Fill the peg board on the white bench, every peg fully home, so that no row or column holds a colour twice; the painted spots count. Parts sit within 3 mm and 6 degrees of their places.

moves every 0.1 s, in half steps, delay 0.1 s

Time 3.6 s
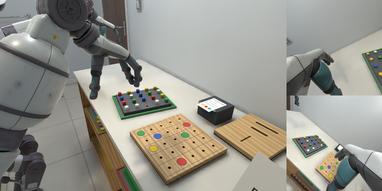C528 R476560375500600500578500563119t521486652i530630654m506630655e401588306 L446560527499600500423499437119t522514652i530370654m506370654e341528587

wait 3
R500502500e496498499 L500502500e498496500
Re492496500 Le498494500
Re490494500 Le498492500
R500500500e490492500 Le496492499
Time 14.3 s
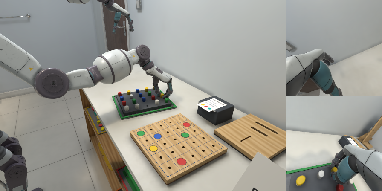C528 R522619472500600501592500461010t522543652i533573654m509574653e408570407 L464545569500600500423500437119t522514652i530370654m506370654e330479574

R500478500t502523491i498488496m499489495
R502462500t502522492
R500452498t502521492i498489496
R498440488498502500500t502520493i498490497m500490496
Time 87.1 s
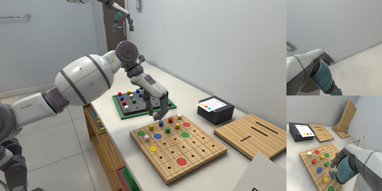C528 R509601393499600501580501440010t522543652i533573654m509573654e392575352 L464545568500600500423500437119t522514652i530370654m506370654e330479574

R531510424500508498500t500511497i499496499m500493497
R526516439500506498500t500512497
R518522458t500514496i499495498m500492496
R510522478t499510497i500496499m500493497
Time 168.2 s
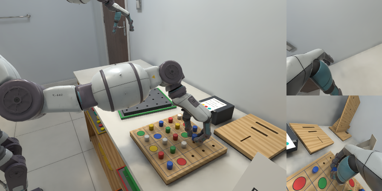C528 R543615380500600500577500436010t521543653i533573654m509574655e412563362 L464545569500600500423500437119t522514652i530370654m506370654e330479574

Rt500507498i500497499
Rt500506498i500498499
Rm500496498
R500502500
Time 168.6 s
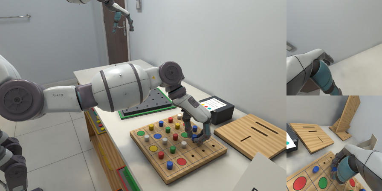C528 R543615380500600500577500436010t521543653i534573654m509574654e412563362 L464545569500600500423500437119t522514652i530370654m506370654e330479574

R500512500
R500524500t500507498i499497499m500495498
R498522500t500508498
hold
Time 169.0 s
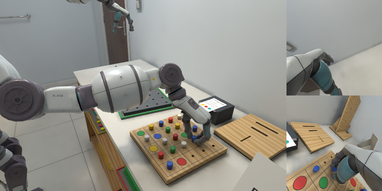C528 R543618380500600500577500436010t521543653i534573654m509574654e412563363 L464545569500600500423500437119t522514652i530370654m506370654e330479574

Rt501509497i499496499m499494498
Rt501511497
Rt501512496i499495498m499493497
Rt500506498i499497499m500496498
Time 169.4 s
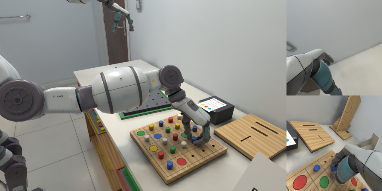C528 R543618380500600500577500436009t521544653i534573654m508574654e412564363 L464545569500600500423500437119t522514652i530370654m506370654e330479574

Rt500499500i500501500m501500500
R500502500m501501500
Rt500499500i500501500m500501500
Rt500499500i500501500m500501500
Ri500501500m500501500
Rt500496500i500504500m500504500
hold
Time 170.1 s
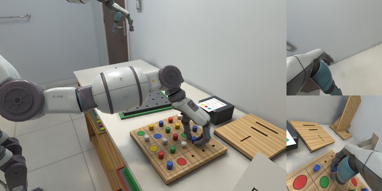C528 R543618380500600500577500436015t521541653i534576654m509577654e412564363 L464545569500600500423500437119t522514652i530370654m506370654e330479574

Rt500496500i500504500m500503500
Rt500497500m500501500
R500492500
R500478500
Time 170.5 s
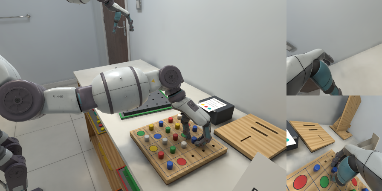C528 R543618381500600500577500436022t521537652i534579654m509579654e412564363 L464545569500600500423500437119t522514652i530370654m506370654e330479574

R500458502t500501500i500501500
R497442507t501506499i499498500m500498499
R491434524t500499500i500501500m500501500
R480438551500498500500t500503500i500499500m500498500
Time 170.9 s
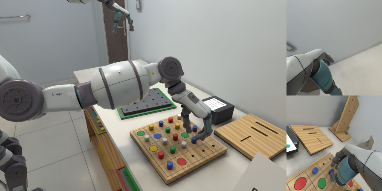C528 R542607382500600500577500436019t522540652i533579654m509579654e412563362 L464545568500600500423500437119t522514652i530370654m506370654e330479574

R470454580500496500500t501506499i500497499m500496499e497506517
R461474600500494502500t501510498i499495499m500495499
R459488609500494502500t500496501i500501501m500502501
R458498613500494502500t499492502
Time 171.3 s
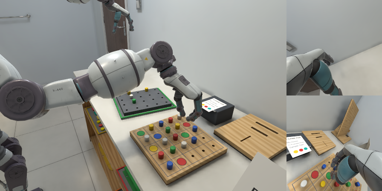C528 R535600400501600501579500439011t522545651i533576654m509576653e411565367 L464545569500600500423500437119t522514652i530370654m506370654e330479574

R458502615500494502500
R458500615500494500500
R458500613500492500500e494514550
R458500611500492502500e496512550
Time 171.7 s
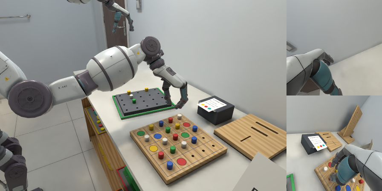C528 R527601423501600500582500442022t521537653i533579655m509579654e409569378 L464545569499600500423500437119t522514652i530370654m506370654e330479574

R458498611500494502500e497510556
R458502613500494502500e494512560
R458500615500494500500e495508562
R458500613500492500500
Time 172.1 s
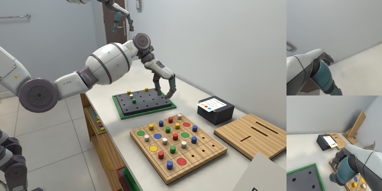C528 R518601446500600500584500446022t521537653i533579655m509579655e408571389 L464545568499600500423500437119t522514652i530370654m506370654e330479574

R458500611500492500500
R458500611500494502500
R456500613500494502500
R458500613500494500500
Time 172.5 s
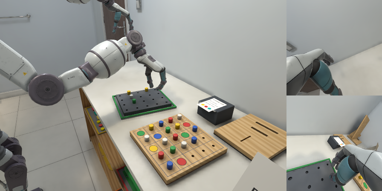C528 R510600469500600500587500450022t521537653i533579655m509579655e406572403 L464545568499600500423500437119t522514652i530370654m506370654e330479574

R459504609500492500500e493496563
R463510599500492500500e493494557
R470520580500494500500
R476532562
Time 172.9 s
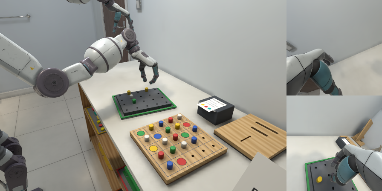C528 R502602489500600500589500454022t521537653i533579655m509579655e404571415 L464545569500600500423500437119t522514652i530370654m506370654e330479574

R485536538500498500500
R494534520
R497528507
R498518502
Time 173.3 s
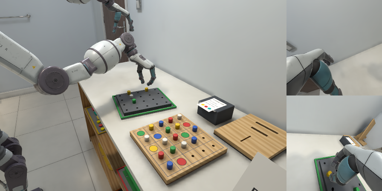C528 R500609494500600500589500455022t521537653i533579655m509579655e402572419 L464545569500600500423500437119t522514652i530370654m506370654e330479574

R500510498
hold
R500502500
hold
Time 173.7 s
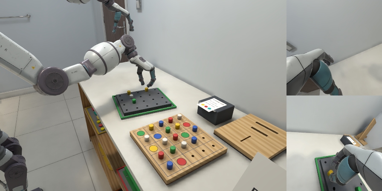C528 R500610494500600500589500455022t521537653i533579655m509579655e402572419 L464545569500600500423500437119t522514652i530370654m506370654e330479574

hold
R500516500
R500534500
R498540500
R500528500
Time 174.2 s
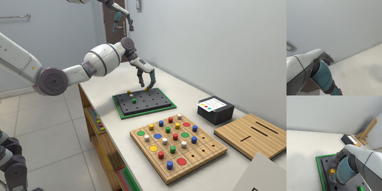C528 R500616494500600500589500455022t521537653i533579655m509579655e400573419 L464545568499600500423500437119t522514652i530370654m506370654e330479574

R500514500
R500508500
R500504500
hold
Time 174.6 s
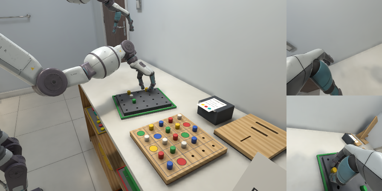C528 R500618494500600500589500455022t521537653i533579655m509579655e400573419 L464545569500600500423500437119t522514652i530370654m506370654e330479574

hold
Rt500504500i500496500m500496500
Rt500506500i500495500m500495500
Ri500494500m500495500
Rt500503499i500498499m500498499
Rt501509497i499496498m500496498
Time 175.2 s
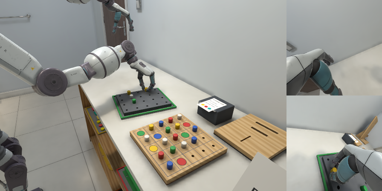C528 R500618494500600500589500455013t521541654i534574655m509575655e400573419 L464545569500600500423500437119t522514652i530370654m506370654e330479574

Rt501513496i499495498m500494497
R500496500t501513496
R500484500t501513496i499494498m499493497
R500470500
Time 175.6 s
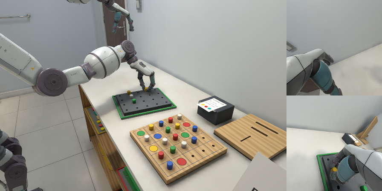C528 R500617494500600500589500455010t522544652i533573654m509575654e400573419 L464545569500600500423500437119t522514652i530370654m506370654e330479574

R500456500
R504446491e516492490
R510438478e521490483
R523444454500502500500i499494498e523490471
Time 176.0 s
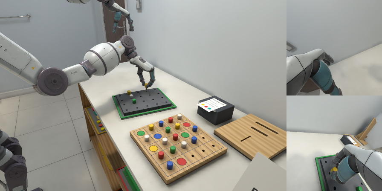C528 R500608493500600500589500455009t522544652i533573654m508574654e403572417 L464545569500600500423500437119t522514652i530370654m506370654e330479574

R536458429500506502500e520492459
R546476407500506502500t500514496m500492497e520496447
R549492400500506502500t500511497i499495499m500493498e516498441
R551498400500506500500e516498441
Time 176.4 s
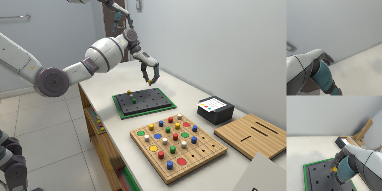C528 R508601478500600500588500452009t522544652i533573654m509574654e407571408 L464545569500600500423500437119t522514652i530370654m506370654e330479574

R551498402500506500500m500493497e515494444
R549502400500506500500t500510497e515494444
R551500402500506498500t500509497i499497498m500494497
R551500400500506498500t500508498i500497499
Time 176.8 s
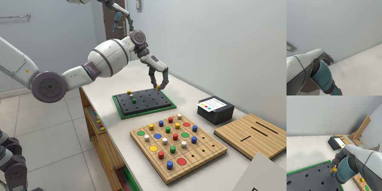C528 R518600458500600501586501449009t522544653i533572654m509574654e410570396 L464545569500600500423500437119t522514652i530370654m506370654e330479574

R549500400500506500500t500508498m500495498
R549500400500506500500
R549500402500506500500i499497499
R551500400500506498500e518480449
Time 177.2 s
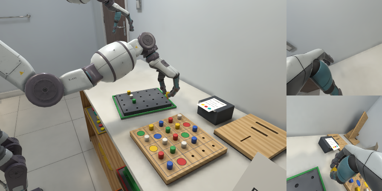C528 R528601438500600500584501445010t522543653i534572654m509574654e412567387 L464545569500600500423500437119t522514652i530370654m506370654e330479574

R549500400500506498500
R551500400500506498500
R549502400500506500500t500509497
R551500400500506500500t500510497m499494497
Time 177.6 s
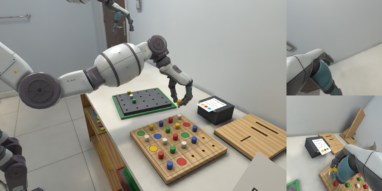C528 R538601418500600501581500442010t522543653i534572654m509574654e416563378 L464545568500600500423500437119t522514652i530370654m506370654e330479574

R551498400500506498500t500511497i499496499
R548500406500506498500m500493497
R543504411500506498500t500512496i499495498m500493497
R537508423500506498500
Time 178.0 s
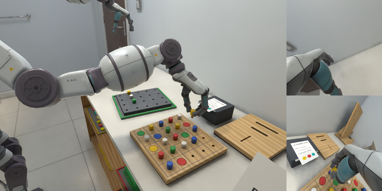C528 R548601398500600501579501438010t522544653i533573654m509574654e420558373 L464545569500600500423500437119t522514652i530370654m506370654e330479574

R530514437t500511496
R522518459500504500500
R514520477t500513496m500492497
R506520491t500514495i499494498
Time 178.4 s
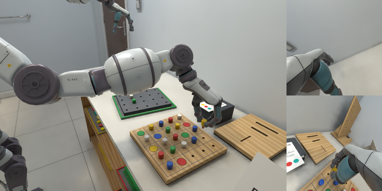C528 R554604387499600501577501436009t522544652i533572654m509574654e422554372 L464545568500600500423500437119t522514652i530370654m506370654e330479574

R501518496t500513496i499495499e498502492
Rt500510497i499497499m499494497e498500492
R500502500
Rt500509497
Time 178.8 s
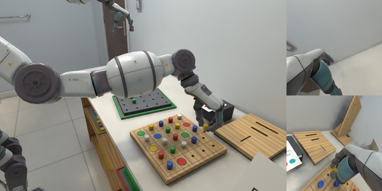C528 R554607386500600501577501436009t521544652i533573654m509574654e422554371 L464545568499600500423500437119t522514652i530370654m506370654e330479574

hold
hold
R500518502t500511497i499495499m500493498
R500532502t500512496m500493497
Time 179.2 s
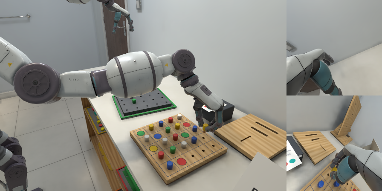C528 R554607386500600501577501436010t521543652i533573654m508574654e422554371 L464545569500600500423500437119t522514652i530370654m506370654e330479574

R498538502
R500528502t500511497
R500518500
R500512500
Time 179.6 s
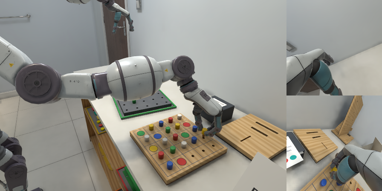C528 R554613387499600501577501436009t521543652i533572654m508574654e422555373 L464545569500600500423500437119t522514652i530370654m506370654e330479574

R500506500
Rt500509497i500497499m500494498
hold
Rm500495498
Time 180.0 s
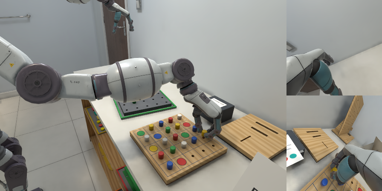C528 R554614386500600501577501436010t521543653i534572654m508574654e422555373 L464545568500600500423500437119t522514652i530370654m506370654e330479574

Rt499508498
R500508500t499509498
R500520500
R500524500m500494498
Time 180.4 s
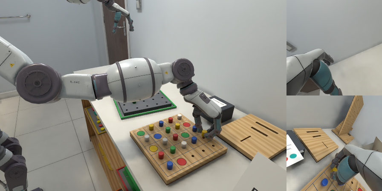C528 R554615386500600501577501436010t521543653i534572654m509574654e422556374 L464545569500600500423500437119t522514652i530370654m506370654e330479574

R500514500
R500504500
hold
Rt501510497m500494497
